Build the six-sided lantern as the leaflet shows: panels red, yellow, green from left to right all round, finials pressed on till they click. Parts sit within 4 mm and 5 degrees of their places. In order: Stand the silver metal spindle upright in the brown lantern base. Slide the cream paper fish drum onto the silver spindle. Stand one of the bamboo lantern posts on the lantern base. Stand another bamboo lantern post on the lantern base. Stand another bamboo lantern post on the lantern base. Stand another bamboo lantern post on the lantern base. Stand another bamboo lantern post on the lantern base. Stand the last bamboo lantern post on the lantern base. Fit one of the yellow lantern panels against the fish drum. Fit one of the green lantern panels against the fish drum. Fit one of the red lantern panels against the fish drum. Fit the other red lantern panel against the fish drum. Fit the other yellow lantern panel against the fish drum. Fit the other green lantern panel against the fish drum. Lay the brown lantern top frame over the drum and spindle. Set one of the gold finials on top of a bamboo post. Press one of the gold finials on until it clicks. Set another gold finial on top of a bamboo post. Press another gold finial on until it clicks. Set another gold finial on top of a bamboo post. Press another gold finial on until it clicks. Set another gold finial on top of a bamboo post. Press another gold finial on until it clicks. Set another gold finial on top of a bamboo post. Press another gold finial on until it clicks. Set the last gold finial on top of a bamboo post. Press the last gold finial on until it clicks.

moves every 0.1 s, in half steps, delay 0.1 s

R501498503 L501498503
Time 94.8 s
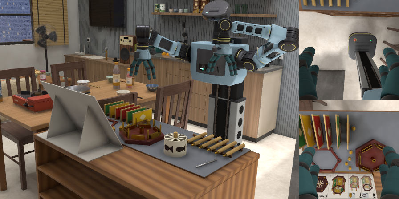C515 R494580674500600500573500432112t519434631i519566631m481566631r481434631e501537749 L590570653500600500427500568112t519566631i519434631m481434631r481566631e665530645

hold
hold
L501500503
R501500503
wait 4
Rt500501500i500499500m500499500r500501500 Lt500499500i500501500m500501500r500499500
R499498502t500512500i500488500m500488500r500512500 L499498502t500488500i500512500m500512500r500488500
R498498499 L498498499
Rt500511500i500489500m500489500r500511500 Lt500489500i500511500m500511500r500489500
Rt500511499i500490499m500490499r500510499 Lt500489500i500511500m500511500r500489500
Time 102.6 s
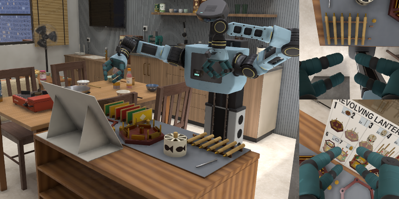C515 R456578638466568435406483530024t519480631i519520631m481520631r481480631e477549750 L574570602500600500427500569016t519516609i519484609m481485609r481516609e649529593

R510538700560520461500
R519530684554506469500
R526524657545498473500
R529518624537496476500
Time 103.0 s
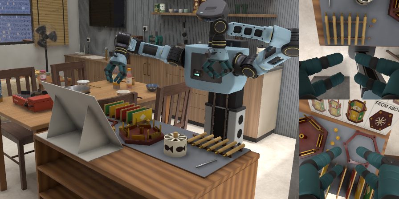C515 R458586671480592467410496544024t519480631i519520631m481520631r481480631e482553762 L574570602500600500427500569016t519516609i519484609m481485609r481516609e649529593

R525512591527496482500
R518506558518496487500
R511502532
hold
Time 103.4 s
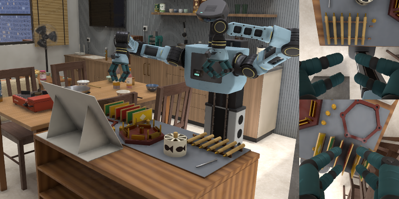C515 R462589689491598482409499541024t519480631i519520631m481520631r481480631e485558769 L574570602500600500427500569016t519516609i519484609m481485609r481516609e649529593

hold
hold
hold
hold
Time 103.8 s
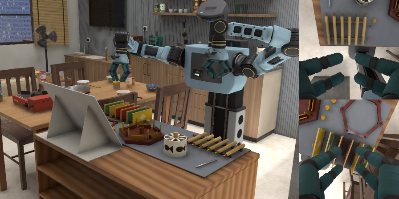C515 R463589690493599484409500541024t519480631i519520631m481520631r481480631e485558769 L574570602500600500427500569016t519516609i519484609m481485609r481516609e649529593

hold
R503498499
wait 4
L499500502502500501500
L492504507507496504500
L480510512514494507500
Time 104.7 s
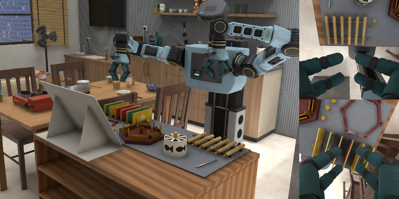C515 R463589690493598484409500541024t519480631i519520631m481520631r481480631e485558769 L574570602500600500427500569016t519516609i519484609m481485609r481516609e649529593

L468514519525488513500
L451518527534482517500e485526481
L436520533545474523500e483536476
L423520537556466526500e480546472
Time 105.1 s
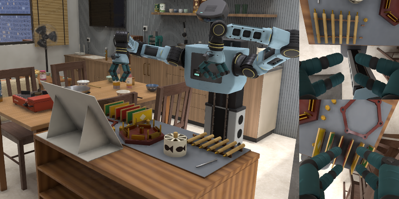C515 R463589690493598484409500541024t519480631i519520631m481520631r481480631e485558769 L568572605494599512424487564016t519516609i519484609m481485609r481516609e647531591

L410514535567456527500e483552471
L400508530578446528500e483560471
L389500515588436526500e483570471
L382496494596424524500e487578473
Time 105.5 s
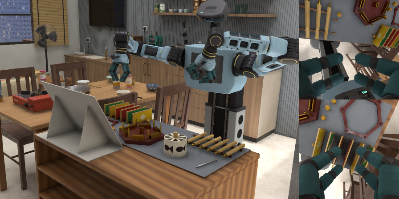C515 R463589690493598484409500541024t519480631i519520631m481520631r481480631e485558769 L553575612475587542416458535016t519516609i519484609m481484609r481516609e643539587

L378496463605412519500e489586477
L381504426612402514500e496592482
R504500500 L390522381617392508500e502598487
Re499498497 L404542339627380502500e512602495
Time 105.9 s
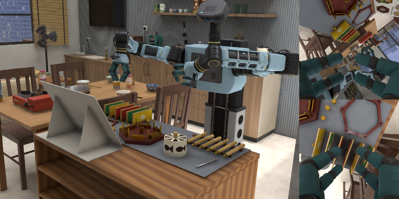C515 R463589690493598484409500541024t519480631i519520631m481520631r481480631e485558769 L532573609441550563421449467016t519516609i519484609m481484609r481516609e640552582

L428554311641370500500
L454544317650370500500
L480526353649380497500
L499518401645394488500
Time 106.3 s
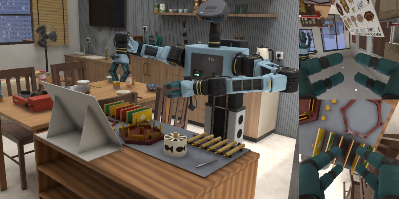C515 R463589690493598484409500541024t519480631i519520631m481520631r481480631e485558769 L516579580405511531470505405016t519516609i519484609m481484609r481516609e642567582

L511532434644404477500e510498503
L521564441652406465500e495488497
L538610430666398456500e477486493
L561636414675380456500e461478489
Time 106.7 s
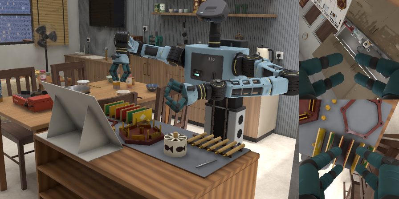C515 R463589690493598484409500541024t519480631i519520631m481520631r481480631e485558769 L516584564403517481525577442016t519516609i519484609m481484609r481516609e645569583

L581634411668364460500e450476488
R502498501 L593614424650356464500e441474488
L597586446628356469500e440476490
Re498500499 L594560469607360471500e441474493
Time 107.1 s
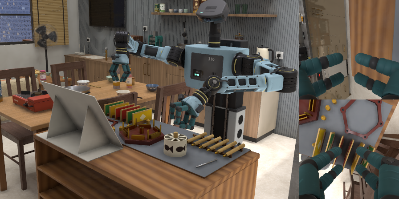C515 R463589690493599484409500541024t519480631i519520631m481520631r481480631e485558769 L527607548437568464545571554016t519516609i519484609m481484609r481516609e638565581

L586536490589368471500e445474497
L576518505574380470500e449476499
L566502516562396471500e455480500
L554492521549412473500e457480501
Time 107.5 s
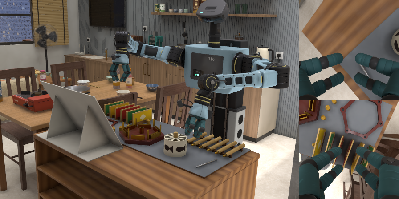C515 R463589690493598484409500541024t519480631i519520631m481520631r481480631e485558769 L543616545475594477489521597016t519516609i519484609m481484609r481516609e630561580

Re499498497 L543486522539428477500e465482502
L533484519528442480500e472488502
L524484514519458485500e475486501
L515490510512476490500e486492502
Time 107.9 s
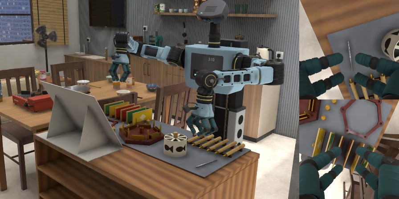C515 R463589690493599484409500541024t519480631i519520631m481520631r481480631e485558769 L551615548495600495448502586016t519516609i519484609m481484609r481516609e625558581

hold
L505496503504496497500
hold
hold
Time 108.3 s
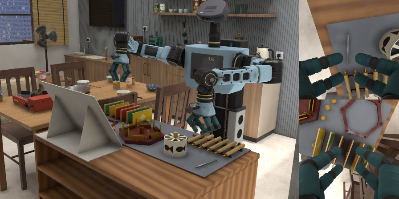C515 R463589690493598484409500541024t519480631i519520631m481520631r481480631e485558769 L553614550500600500440500580016t519516609i519484609m481484609r481516609e623557581

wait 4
L503498499
hold
hold
hold
L504516502
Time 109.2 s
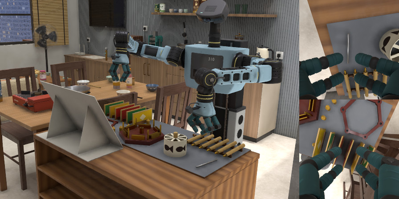C515 R463589690493598484409500541024t519480631i519520631m481520631r481480631e485558769 L553614549500600500439500579016t519516609i519484609m481484609r481516609e623557581

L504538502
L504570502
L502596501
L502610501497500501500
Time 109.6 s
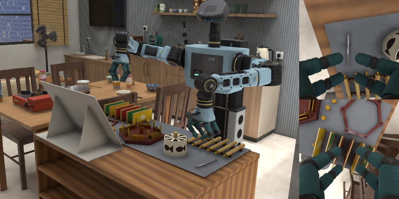C515 R463589690493598484409500541024t519480631i519520631m481520631r481480631e485558769 L553621549500600501439500579016t519516609i519484609m481484609r481516609e623560581

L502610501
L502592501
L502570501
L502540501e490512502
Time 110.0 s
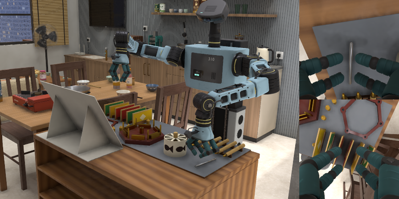C515 R463589690493598484409500541024t519480631i519520631m481520631r481480631e485558769 L553639549501600500439500579016t519516609i519484609m481484609r481516609e621567581

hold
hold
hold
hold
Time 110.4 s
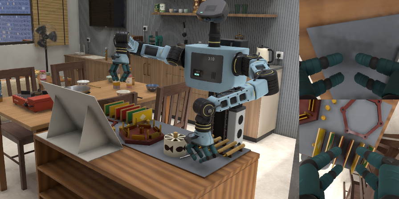C515 R463589690493598484409500541024t519480631i519520631m481520631r481480631e486557770 L553642549500600500439500579016t519516609i519484609m481484609r481516609e621568581

L504484504500506500500
L504466509500516500500
L504442513498526499500
L504426518498536499500
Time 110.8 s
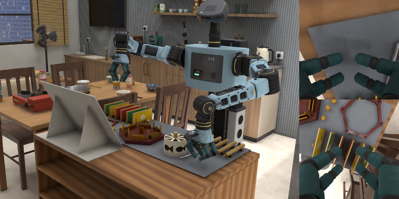C515 R463589690493599484409500541024t519480631i519520631m481520631r481480631e486557770 L553639550500600499443501582016t519516609i519484609m481484609r481516609e622568581

L504422518498542499500
L506426519498546499500
L504436518498548499500
L505446516497548501500
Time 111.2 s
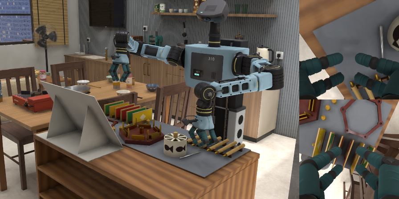C515 R463589690493598484409500541024t519480631i519520631m481520631r481480631e486557770 L554627553500600497465502594016t519516609i519484609m481484609r481516609e625563580

L504458513497548501500e511478501
L505468512497548501500
L504478511496548498500
L504484509496548498500
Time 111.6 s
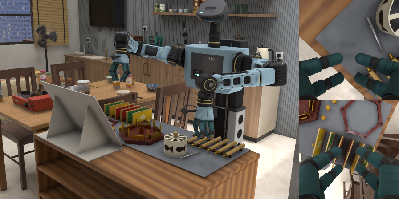C515 R463589690493599484409500541024t519480631i519520631m481520631r481480631e485558769 L554620555498600496493504600016t519516609i519484609m481484609r481516609e628560580

L504490509497548501500
L504492509497548501500
L504492511497546501500
L504492511497546501500
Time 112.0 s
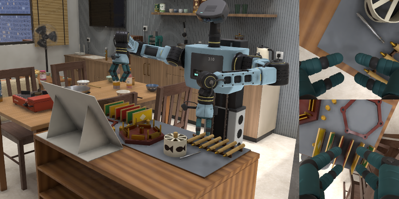C515 R463589690493599484409500541024t519480631i519520631m481520631r481480631e485558769 L555618556497600494522506597016t519516609i519484609m481484609r481516609e630559580

L502494510497548501500
L501494512497548501500
L501494512497548501500
L503492513497548501500
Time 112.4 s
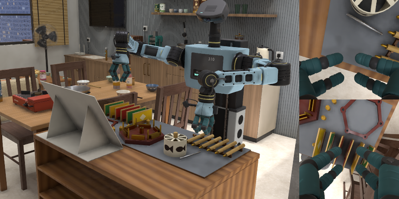C515 R463589690493599484409500541024t519480631i519520631m481520631r481480631e485558769 L555617558495600494548508588016t519516609i519484609m481484609r481516609e632559581

L503494513496546503500
L503494513496546503500e506492501
L501498512497548501500
L499498511499548502500
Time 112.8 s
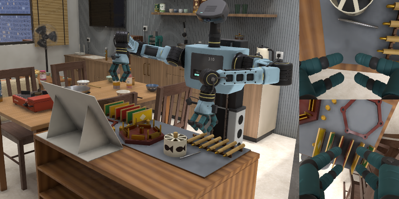C515 R463589690493599484409500541024t519480631i519520631m481520631r481480631e485558769 L555616560492599493570510571016t519516609i519484609m481484609r481516609e634559581

L498500513499548502500
L498502513498548504500
L499504511498548504500
L499506511498548504500
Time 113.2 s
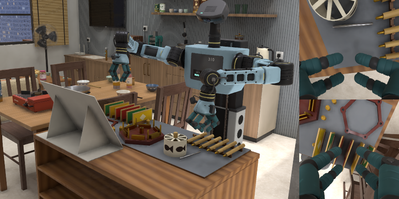C515 R463589690493599484409500541024t519480631i519520631m481520631r481480631e485558769 L554616562489599495587512548016t519516609i519484609m481484609r481516609e635559581

L498508513501546503500
L498510513501546503500
L500510513501548503500
L500510513500548504500
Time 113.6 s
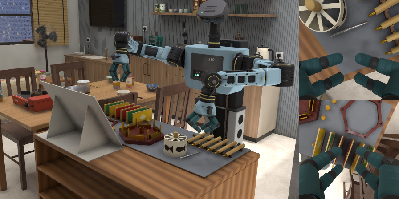C515 R463589690493598484409500541024t519480631i519520631m481520631r481480631e485558769 L553618564487599499597513522016t519516609i519484609m481484609r481516609e636560581

L502510514500548504500
L502512514500548504500
L503510513500546504500e502498501
L503510513501546503500
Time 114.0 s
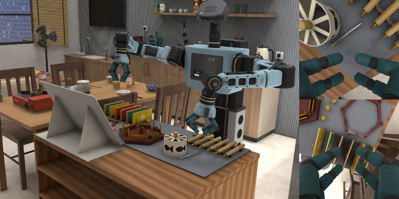C515 R463589690493598484409500541024t519480631i519520631m481520631r481480631e485558769 L553620566485599503599516494016t519516609i519484609m481484609r481516609e636562581

L504510513501548503500
L506512514501548503500
L506512514500548504500
L508512515500548504500
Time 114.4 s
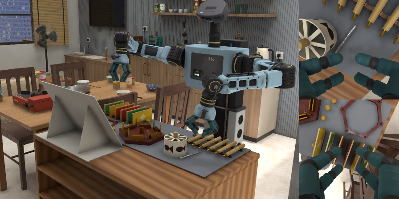C515 R463589690493598484409500541024t519480631i519520631m481520631r481480631e485558769 L554622568484598508593517467016t519516609i519484609m481484609r481516609e637562581

L508516515500548504500
L508522515498548504500
L508534515501546503500
L509544513501546503500
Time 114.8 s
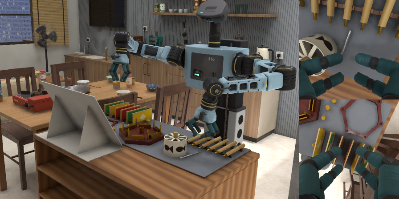C515 R463589690493598484409500541024t519480631i519520631m481520631r481480631e485558769 L555625571485598512579519442016t519516609i519484609m481484609r481516609e638564581

L507562513501546503500
L507576513501544503500
L505576512501536503500
L505564507499526502500e487518500
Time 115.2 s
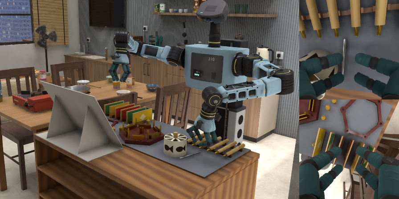C515 R463589690493598484409500541024t519480631i519520631m481520631r481480631e485558769 L556636573487598517561521424016t519516609i519484609m481484609r481516609e636567581

L504540504499514502500
hold
hold
L502500501
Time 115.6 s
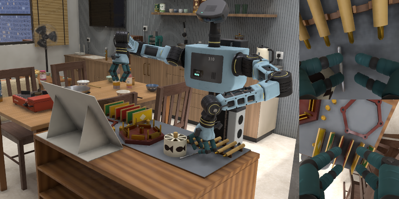C515 R463589690493598484409500541024t519480631i519520631m481520631r481480631e485557769 L556643574488598518554521419016t519516609i519484609m481484609r481516609e635570581

hold
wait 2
L498500504505498503500
L496500507512498508500
L493502510520496514500
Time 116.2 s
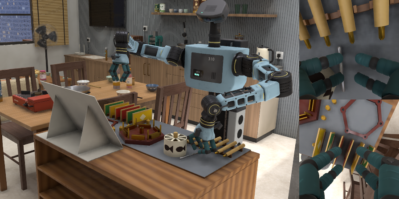C515 R463589690493598484409500541024t519480631i519520631m481520631r481480631e485557769 L556643574487597519555523419016t519516609i519484609m481484609r481516609e635570581

L492502512525494517500
L490500511523494516500
L494498508518494514500
L496498504511496510500
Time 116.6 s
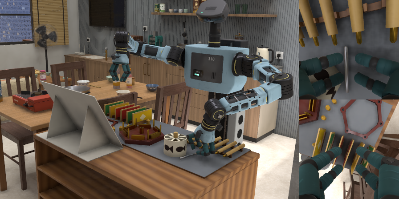C515 R463589690493598484409500541024t519480631i519520631m481520631r481480631e485557769 L554643576478593531554538425016t519516609i519484609m481484609r481516609e636572582

hold
L501498503
hold
hold
hold
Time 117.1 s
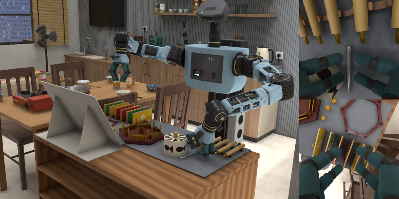C515 R463589690493598484409500541024t519480631i519520631m481520631r481480631e485557769 L553643576475591534554542427016t519516609i519484609m481484609r481516609e637573582

L500508504
L497518510503500499500
L495524513
L494524512
L495516509
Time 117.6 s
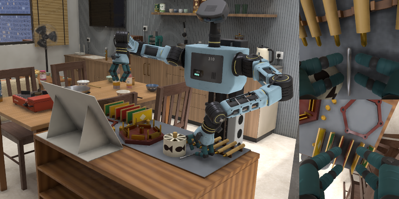C515 R463589690493598484409500541024t519480631i519520631m481520631r481480631e485557769 L553645577475590535554543427016t519516609i519484609m481484609r481516609e636574582

hold
hold
hold
L501506503t500496501i500505500m500505500r500496501
hold
